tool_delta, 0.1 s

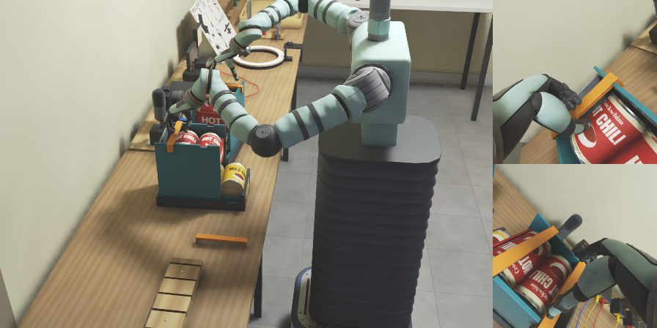R -91 905 2034, 0 100 0, -99 0 15, 81, tips 13 -10 103, 18 89 104, 3 90 105. L -218 930 1697, -4 100 1, 99 4 -11, 27, tips 13 -20 104, 17 -59 105, 3 -60 105. Base. Camera 1177, 0 53 85, 100 1 0

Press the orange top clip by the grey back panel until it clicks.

R500501500500500500500 L500500488499500500501t500500500i501499500m500500500
